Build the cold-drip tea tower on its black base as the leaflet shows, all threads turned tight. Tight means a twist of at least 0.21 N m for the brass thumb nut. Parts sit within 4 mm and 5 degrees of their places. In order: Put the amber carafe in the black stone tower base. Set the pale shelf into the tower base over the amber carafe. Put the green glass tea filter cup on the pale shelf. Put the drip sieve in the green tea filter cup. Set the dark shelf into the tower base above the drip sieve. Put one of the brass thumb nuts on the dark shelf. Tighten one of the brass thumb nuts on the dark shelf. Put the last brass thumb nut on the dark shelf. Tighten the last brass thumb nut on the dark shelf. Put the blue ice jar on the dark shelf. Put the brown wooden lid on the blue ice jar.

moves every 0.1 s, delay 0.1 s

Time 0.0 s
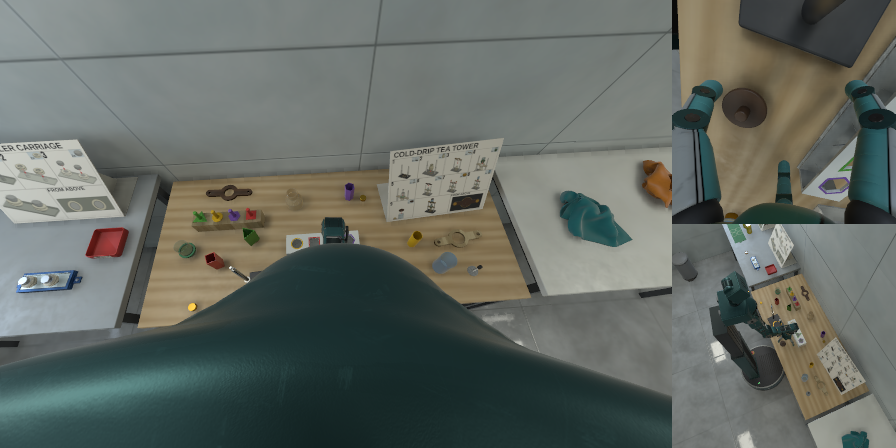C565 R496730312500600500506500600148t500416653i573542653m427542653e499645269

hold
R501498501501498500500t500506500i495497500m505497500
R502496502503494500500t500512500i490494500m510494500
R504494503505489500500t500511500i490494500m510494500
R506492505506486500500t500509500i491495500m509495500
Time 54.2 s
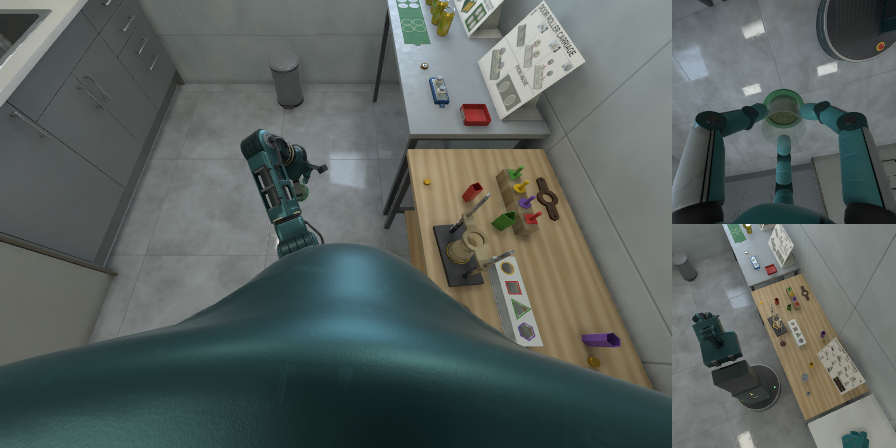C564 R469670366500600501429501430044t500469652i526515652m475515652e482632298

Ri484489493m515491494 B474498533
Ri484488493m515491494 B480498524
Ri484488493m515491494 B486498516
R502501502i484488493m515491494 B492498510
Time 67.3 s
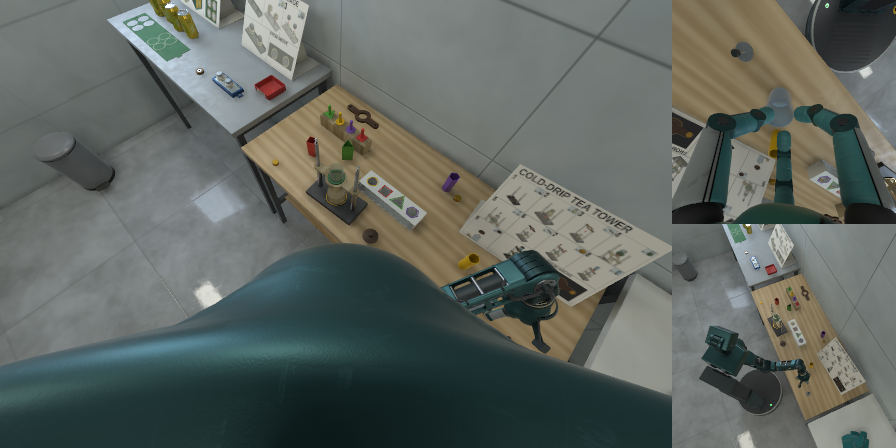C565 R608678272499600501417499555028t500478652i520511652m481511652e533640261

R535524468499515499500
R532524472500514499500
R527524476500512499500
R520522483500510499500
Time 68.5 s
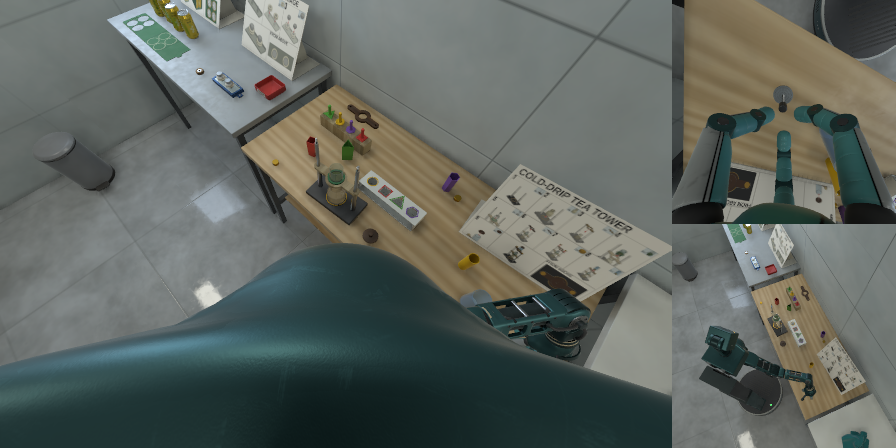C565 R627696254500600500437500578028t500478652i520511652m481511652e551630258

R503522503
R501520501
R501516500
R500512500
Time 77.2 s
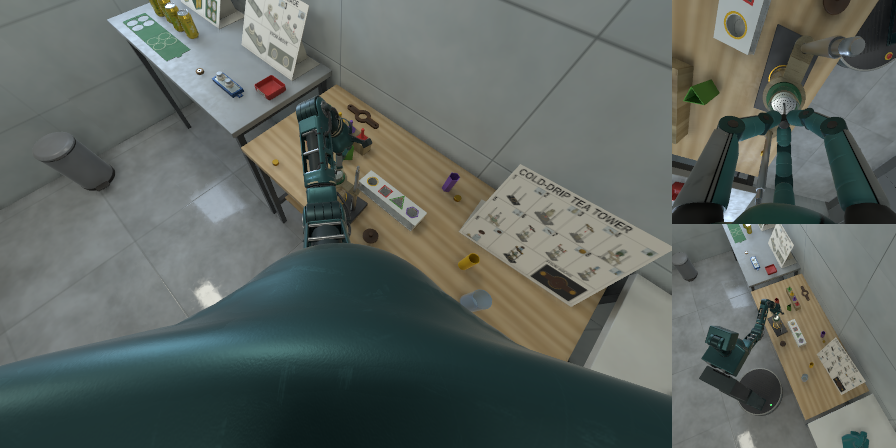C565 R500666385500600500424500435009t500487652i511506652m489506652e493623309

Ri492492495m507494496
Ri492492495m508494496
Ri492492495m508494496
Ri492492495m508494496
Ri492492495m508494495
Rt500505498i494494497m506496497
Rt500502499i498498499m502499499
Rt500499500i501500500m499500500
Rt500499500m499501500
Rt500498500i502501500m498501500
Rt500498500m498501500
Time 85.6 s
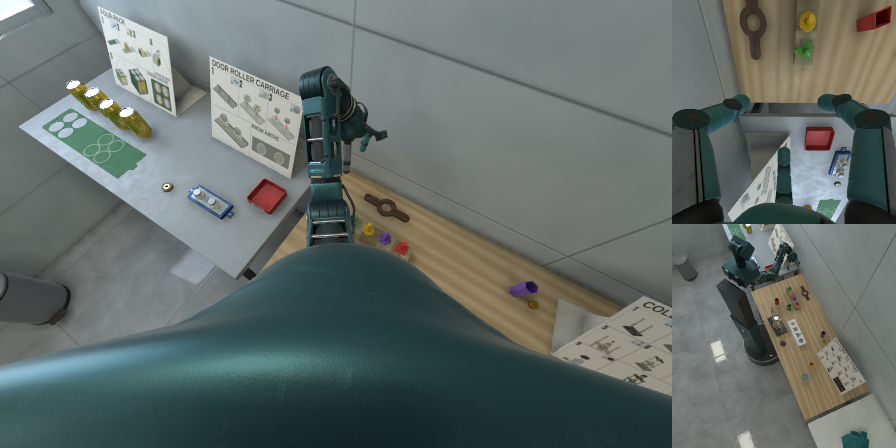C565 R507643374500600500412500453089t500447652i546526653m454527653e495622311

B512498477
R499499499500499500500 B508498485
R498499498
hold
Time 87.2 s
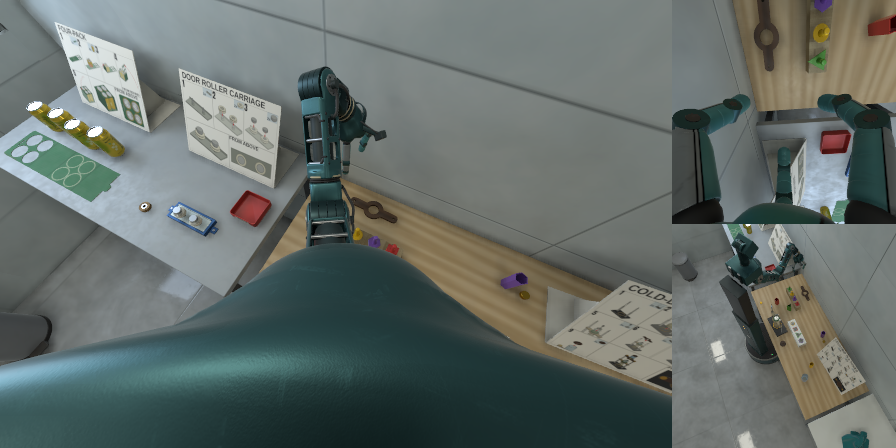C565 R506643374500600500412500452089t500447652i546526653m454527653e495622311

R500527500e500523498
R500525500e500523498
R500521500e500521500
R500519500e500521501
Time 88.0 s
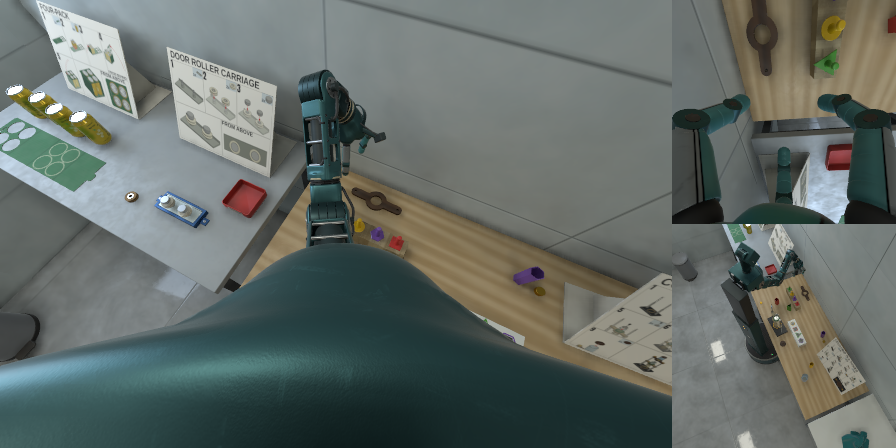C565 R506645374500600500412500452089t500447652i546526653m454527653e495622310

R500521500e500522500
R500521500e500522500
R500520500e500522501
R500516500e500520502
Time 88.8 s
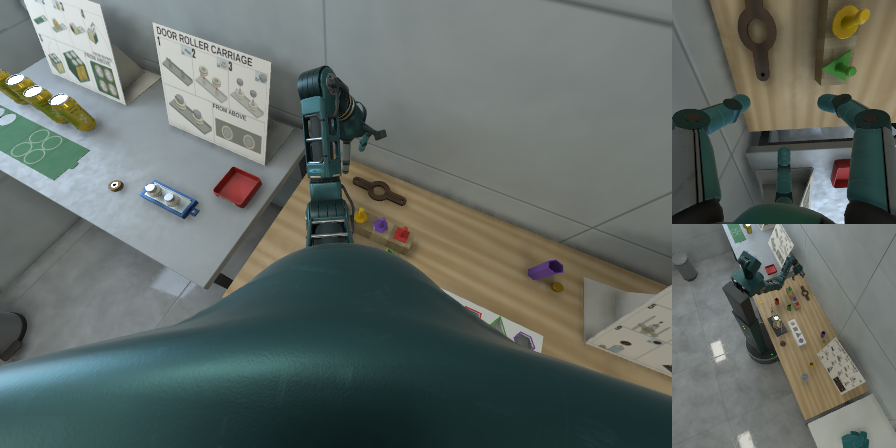C565 R506643374500600500412500452089t500447652i546526653m454527653e495621311

hold
hold
R512504498500504500500
R525508496500509500500
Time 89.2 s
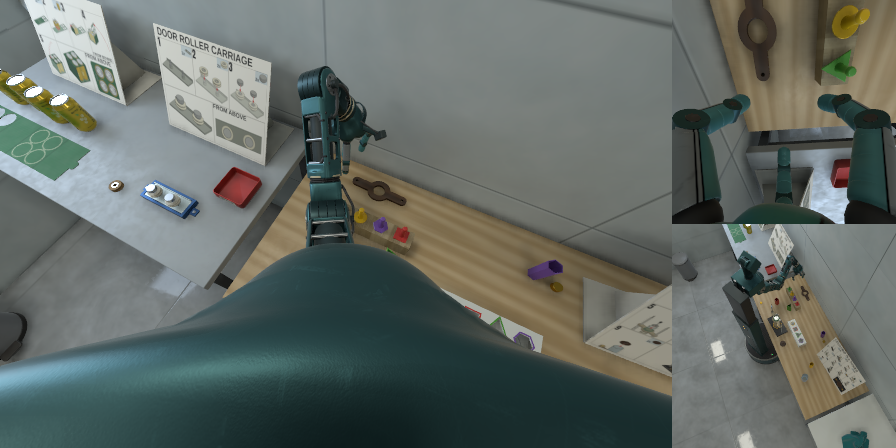C565 R507643374500600500412500453089t500447652i546526653m454527653e495622311

R534515495500513500500
R538521496500515500500
R540527497500516500500
R539531498500517500500
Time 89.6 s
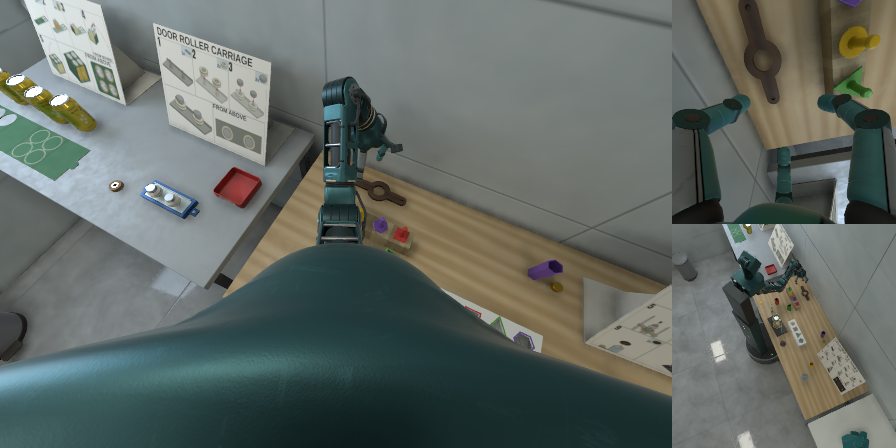C565 R521650373500600500404500471089t500447652i546526653m454527653e501623309

R534534498500516499500
R528533499500514499500
R521529500500511500500
R514523501501508500500
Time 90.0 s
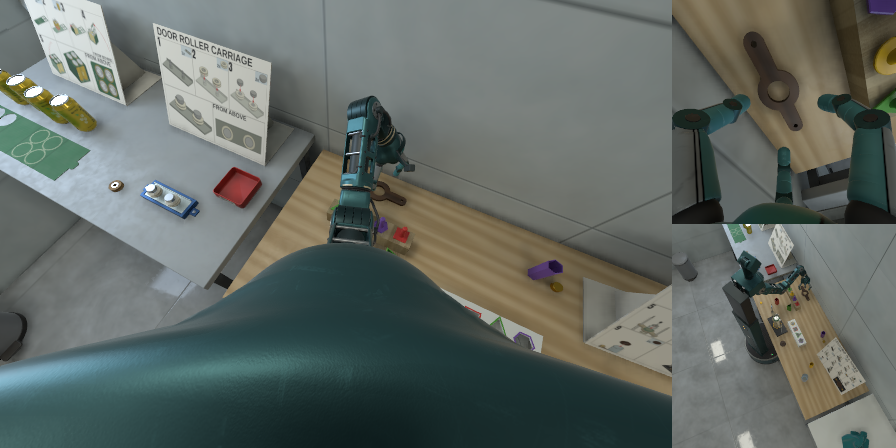C565 R535664372500600499400500492089t500447652i546526653m454527653e508624308

R507513500
R502505500500502499500
hold
R499500500500500500500
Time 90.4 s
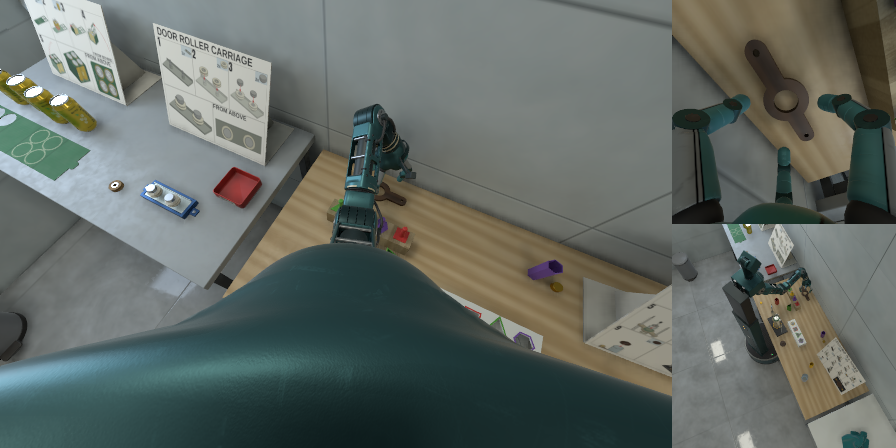C565 R537669372500600500400500498089t500447652i546526653m454527653e509624308

hold
R500500500
R500501500
R499510499
R497520498
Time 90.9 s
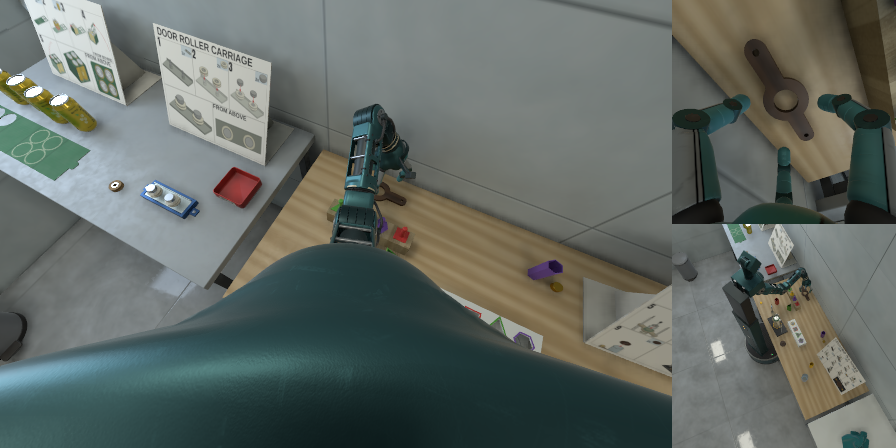C565 R537669372500600500400500498089t500447652i546526653m454527653e509624308

R497525499
R499525500
R500522500
R500517500
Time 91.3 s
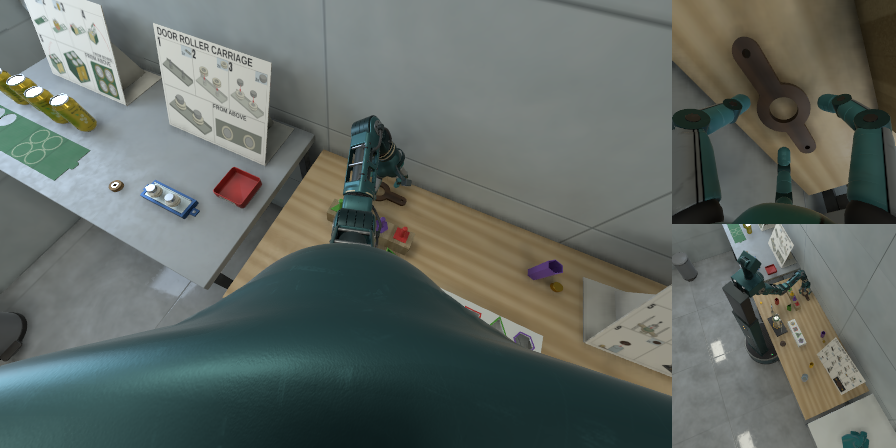C565 R537678372500600500400500498089t500447652i546526653m454527653e509625306

R500512500
R500509500
R500506500
R500503500
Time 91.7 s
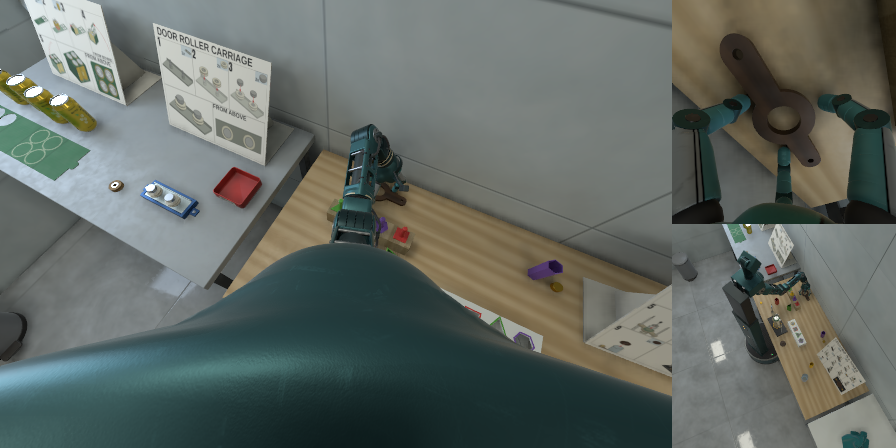C565 R537684372500600500400500498089t500447652i546526653m454527652e509626306

hold
hold
Rt500506500i495497500m505497500
Rt500511500i490494500m510494500
Rt500512500
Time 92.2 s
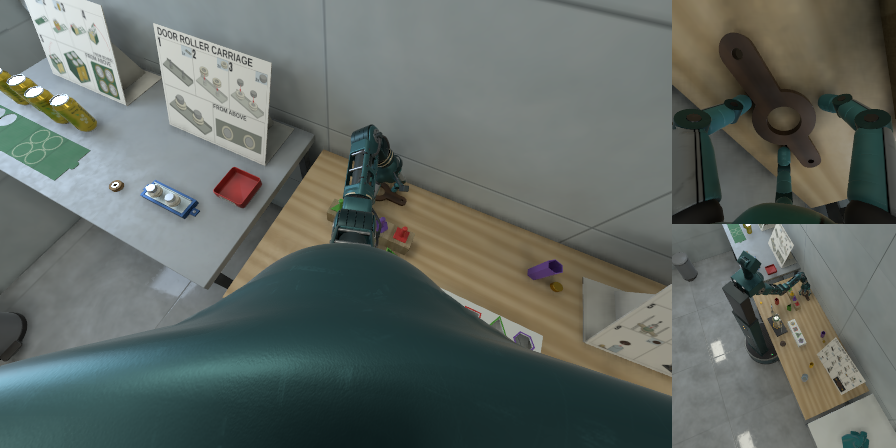C565 R537684372500600500400500498086t500450653i545526653m455526652e509625307

Rt500505500i490494500m510494500
Rt500501500i498499500m501499500
Rt500504499i494497499m506497499
Rt500508498i490494498m510494498
Rt500508498i489494498m511494498
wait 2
R500497499t500511498i484491497m515491497
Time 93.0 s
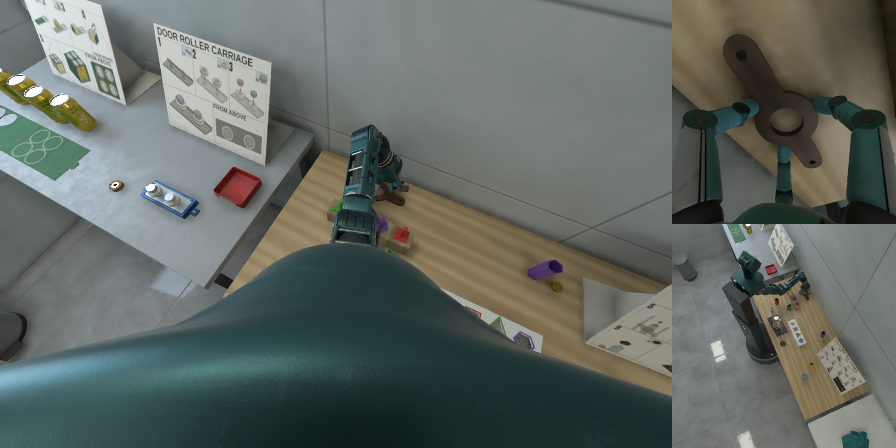C565 R537684372500600500400500498073t500458652i541523652m461523652e509625307

R500489499t500512497i482490496m517490496
R500481500t500513497i482490496m517490496
R500476500i482490496
R500471500500496500500
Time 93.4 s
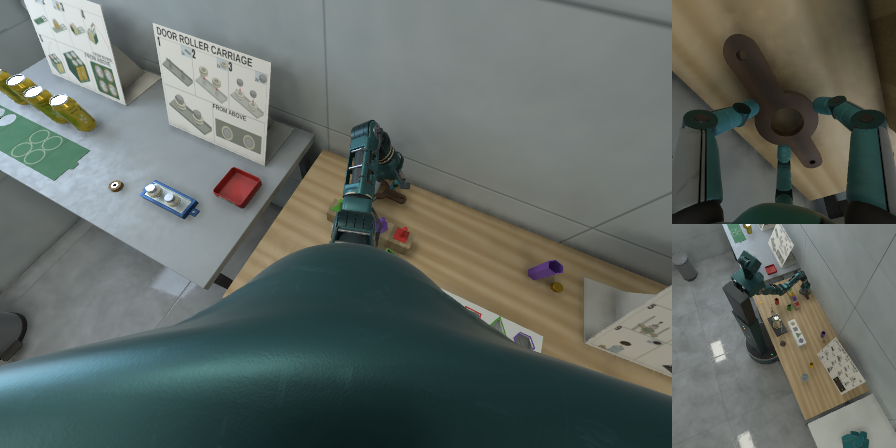C565 R536679371500600500400500498072t500459652i540523652m461522652e509626306

R500468501500491500500
R501470501500490500500
R501475501500492500500
R500485501500495500500
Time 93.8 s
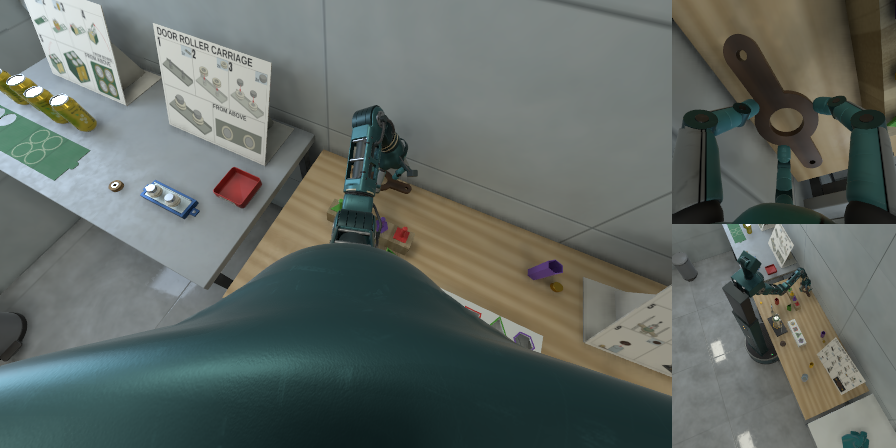C565 R537666372500600500401500487072t500459652i540523652m461522652e509626306

hold
hold
hold
R500498500i481490496m518491496
R501493500i481490496m518491496e500494500
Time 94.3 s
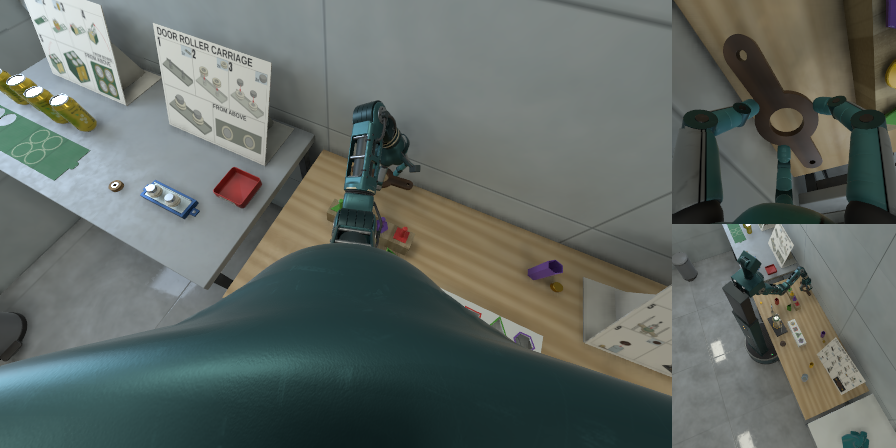C565 R537664372500600500401500484072t500459652i540523652m461522652e509625307

R501486500i481490496m518491496e500486500
R500480500i482490496m518491496e500480500
R500475500i481490496m518491496e500478501
R500474500i481490496m518491496e500478501
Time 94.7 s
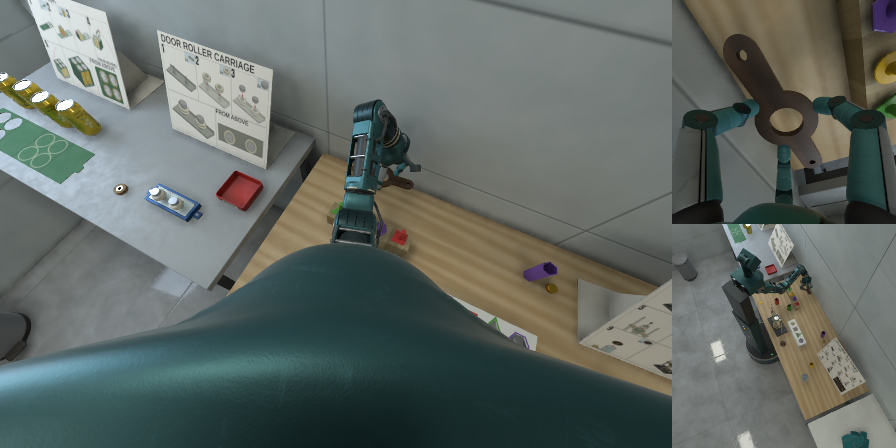C565 R537663372500600500401500484072t500459652i540523652m461522652e509626307

R500476500i481490496m518492496e500478501
R500479499i481491496m518492496e500479500
R500479500i481491496m518492496e500479500
R500479500i481491496m518492496e500479500
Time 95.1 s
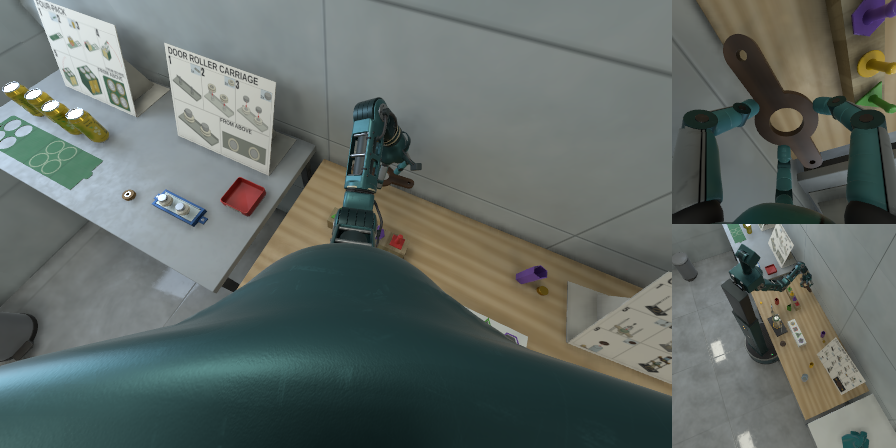C565 R537662372500600500401500484072t500459652i540523652m461522652e509626307

R500480500i481491496m518492496e500479500
R500480500i481491496m518492496e500479500
R500480500i481491496m518492496e500479500
R500479500i481491496m518492496e500479500
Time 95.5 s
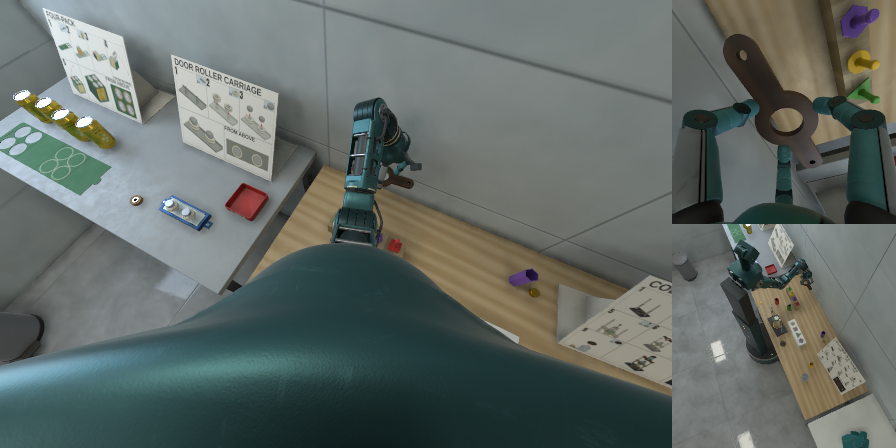C565 R537662372500600500401500484072t500459652i540523652m461522652e509626307

R499479500i481491496m518492496e500479500
R499481500i481491496m518492496e500479499
R500485500i481491496m518492496e500481498
R500492499i481491496m518492496e500488499
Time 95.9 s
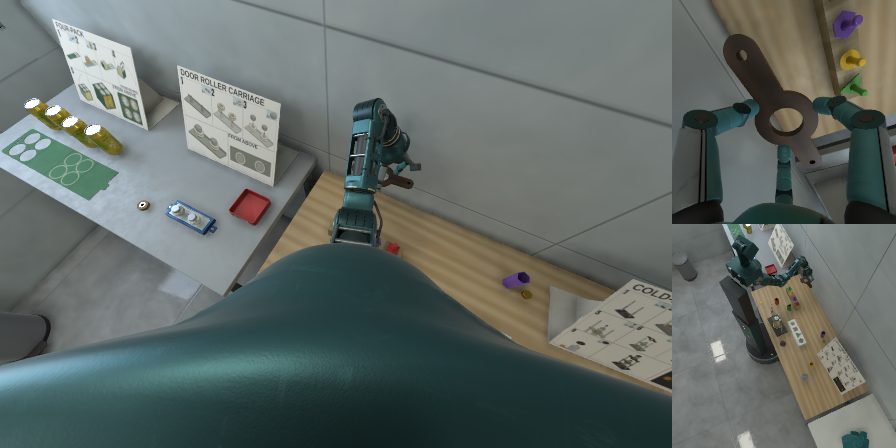C565 R537663372500600500401500484072t500459652i540523652m461522652e509626307

Ri481491496m519492496
R500500500i481491496m519492496
Ri481491496m519492496
Ri481491496m519493496
Ri481491496m519493496
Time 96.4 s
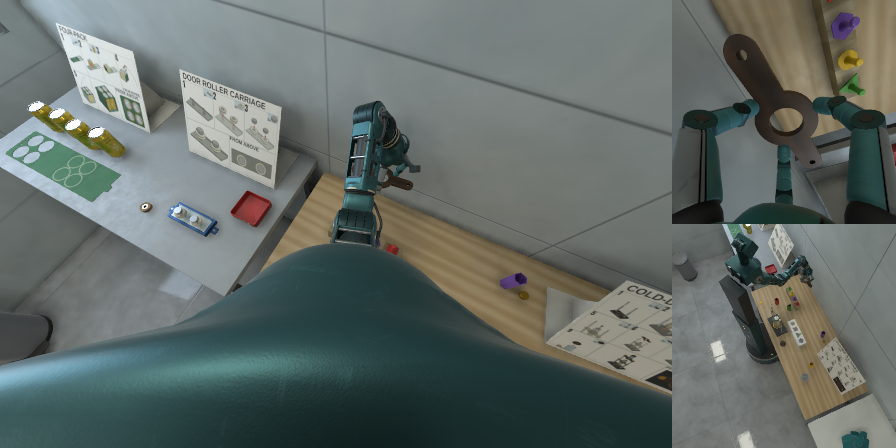C565 R537664372500600500401500484072t500459652i540523652m461522652e509625306

Ri481491496m519493496 B498500497
Ri481491496m519493496 B492500490
Ri481491496m519493496 B484500479
Ri481491496m519493496 B476501468
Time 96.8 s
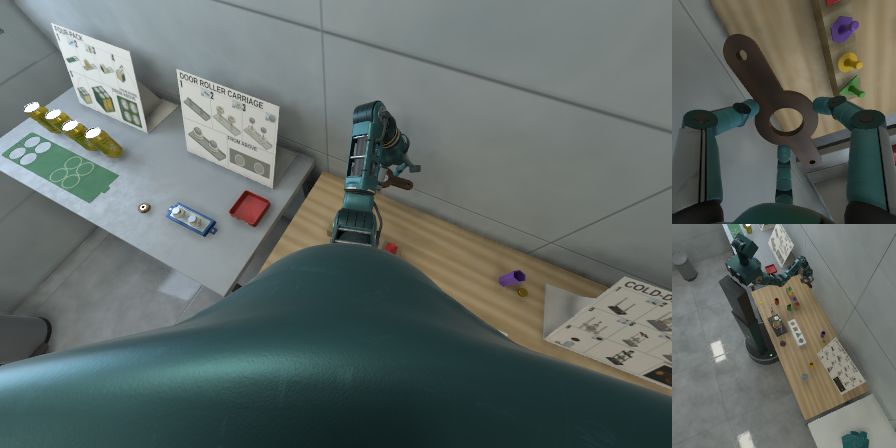C565 R537664372500600500401500484072t500459652i540523652m461522652e509625306

R501498496i481491496m519493496 B468501457
R502498496i481491496m519493496 B461502450
Ri481491496m519493496 B455502442
Ri481491496m519493496 B450503435
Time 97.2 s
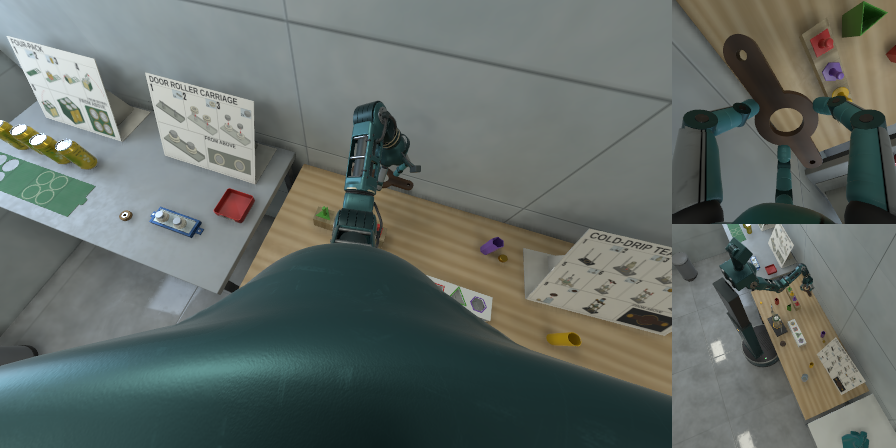C565 R537664372500600500401500484072t500459652i540523652m461522652e507625309

R500499499i481491496m519493496 B445504429
Ri481492496m519493496 B441504424
Ri481492496m519493496 B439505422
Ri481492496m519493496 B437505418
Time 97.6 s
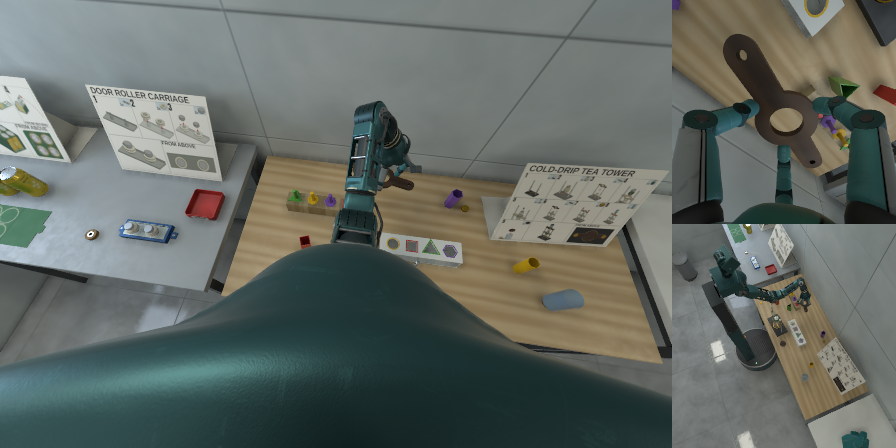C565 R537664372500600500401500484072t500459652i540523652m461522652e507625310

Ri481492496m519493496 B435505417
Ri481492496m519494496 B435505418
Ri481492496m519494496 B435505418
Ri481492496m519494496 B437505420
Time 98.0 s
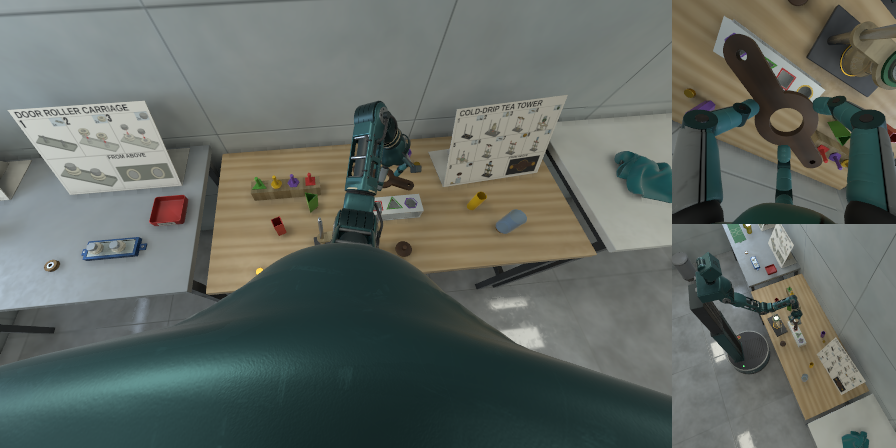C565 R537664372500600500401500484072t500459652i540523652m461522652e507625310

Ri481492496m519494496 B440505424
Rt500512498i481492496m519494496 B444505429
Ri481492496m519494496 B449504436
Ri480492496m519494496 B453503443
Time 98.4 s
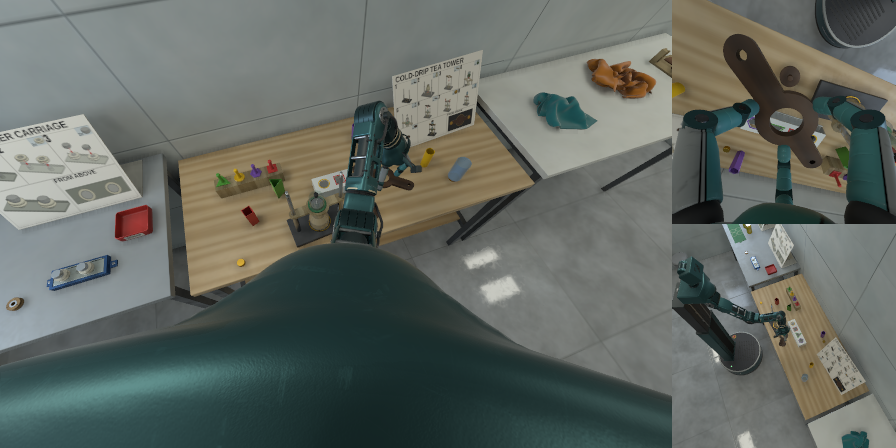C564 R537664372500600501401500484072t500459652i540523652m461522652e507625310

R498500502t500512497i480492495m519494495 B460503451
Ri480492496m520494496 B466502458
Ri480492495m520494495 B473502468
R499501502i480492495m519494495 B480501477
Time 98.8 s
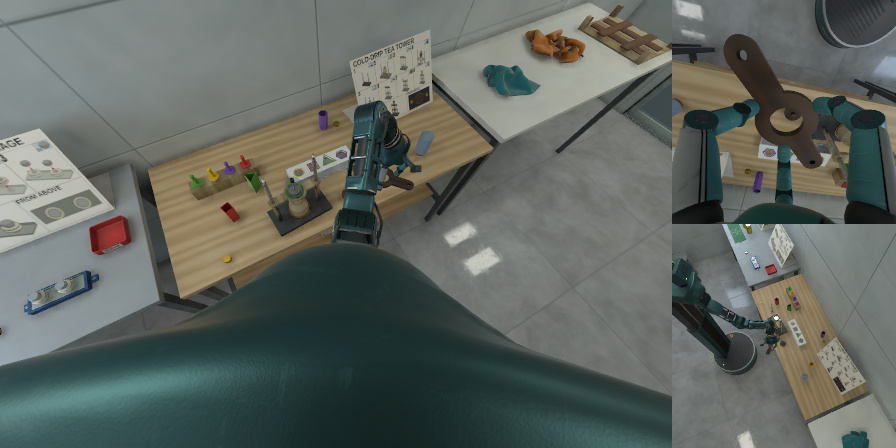C564 R537664372500600501401500484072t500459652i540523652m461522652e508625309

Ri480492495m519494495 B489501486
R498501502i481492496m519494496
Ri481492496m520494496
Ri481492496m520494496
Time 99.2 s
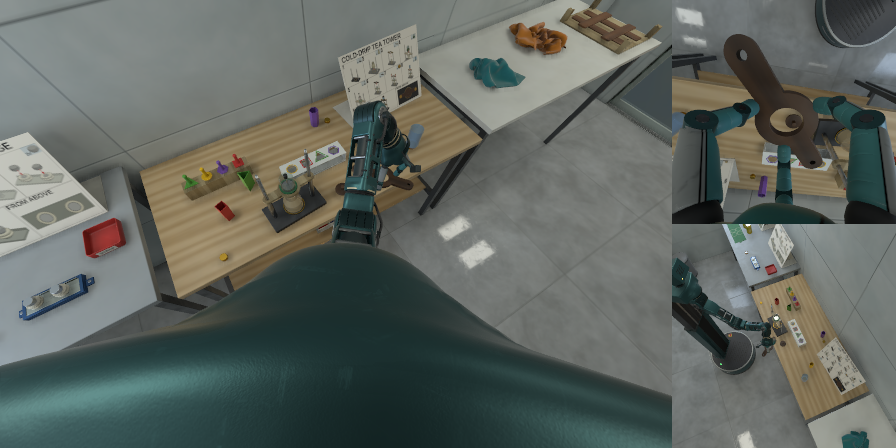C564 R537664372500600501401500484072t500459652i540523652m461522652e509625307

Ri480492496m520494496
Ri480492496m520494496
Ri480492496m520494496
Ri480492496m520494496
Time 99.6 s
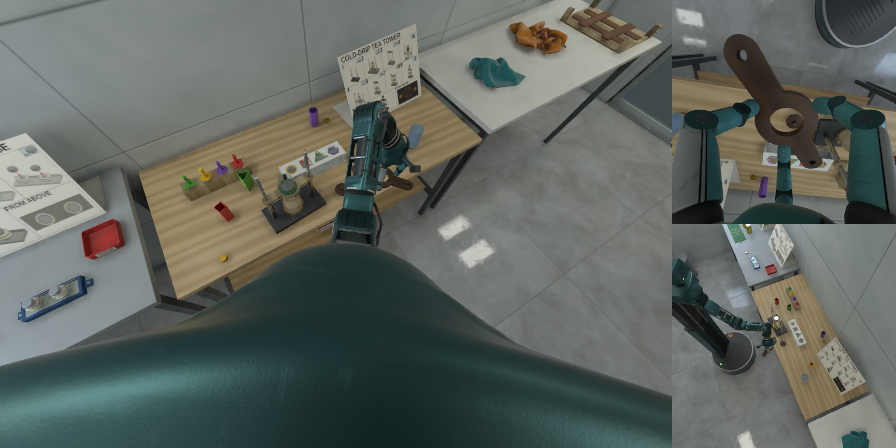C565 R537664372500600500401500484072t500459652i540523652m461522652e509625307

Ri480492496m520494496
Ri480492496m520494496
Ri480492496m520494496
Ri480492496m520494496
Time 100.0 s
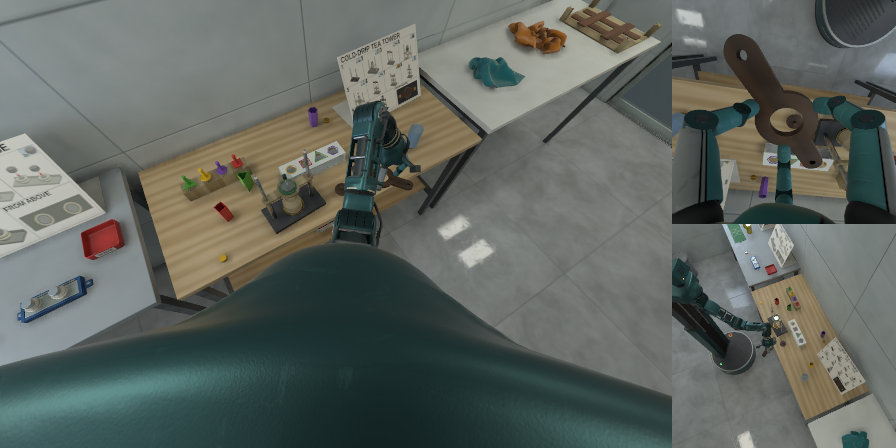C565 R537664372500600500401500484072t500459652i540523652m461522652e509625306

R494493501500497500500i480492496m520494496
R486485504500493500500t500511498i480492496m520494496
R477477508500489500500i480492496m520494496
R471474510499487500500t500511497i480492495m520494495
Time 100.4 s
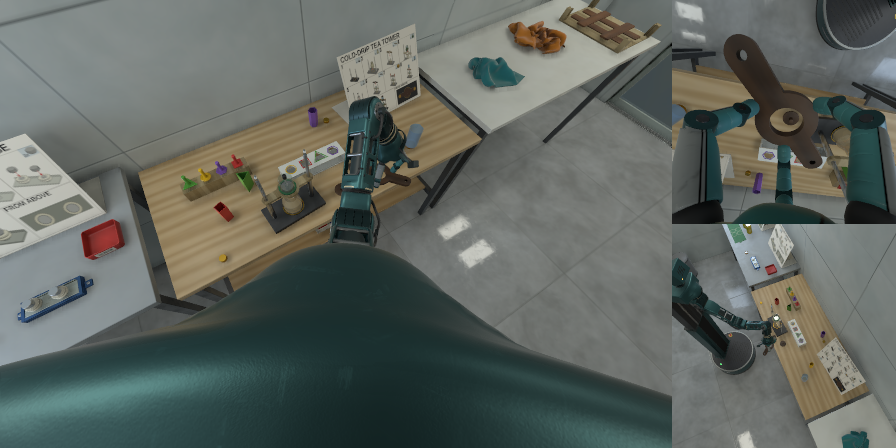C565 R533660373500600500403500477072t500459652i540523652m461522652e508625307

R465472510499485500500i480492495m520495495
R462473510500483500500i480492495m520495495
R459475511500482500500i481492496m520495496
R458478511500482501500i481493496m520495496
